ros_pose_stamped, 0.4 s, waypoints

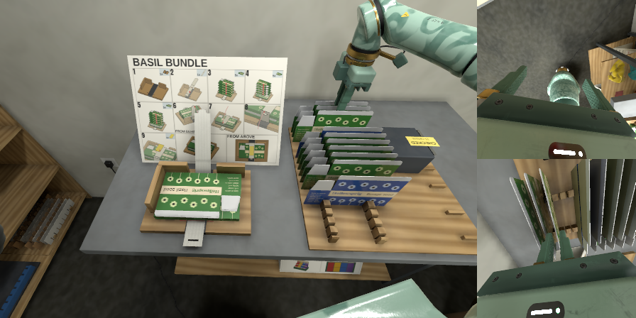R 556 -426 164, -1 1 -100, -96 28 1, 13. L 310 585 102, -6 -5 -100, 67 -74 0, 110. Base. Head -15 50. Camera 135 -20 536, 62 -17 -77, -26 -97 0
right_pose: {position: {x: 0.5563, y: -0.4262, z: 0.1642}, orientation: {x: -0.599, y: 0.801, z: 0.006, w: 0.000}}
right_gripper: {position: 0.0129}
left_pose: {position: {x: 0.3099, y: 0.5855, z: 0.1015}, orientation: {x: 0.933, y: 0.357, z: -0.037, w: 0.013}}
left_gripper: {position: 0.1100}
base: {forward: 0.0000, left: 0.0000, turn_left: 0.000}
head: {pan: -0.262, tilt: 0.872}

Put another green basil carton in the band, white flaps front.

right_pose: {position: {x: 0.5587, y: -0.4274, z: 0.1293}, orientation: {x: -0.597, y: 0.802, z: 0.001, w: 0.000}}
left_pose: {position: {x: 0.3096, y: 0.5856, z: 0.1015}, orientation: {x: 0.933, y: 0.357, z: -0.037, w: 0.013}}
base: {forward: -0.0001, left: 0.0000, turn_left: 0.000}
head: {pan: -0.260, tilt: 0.872}
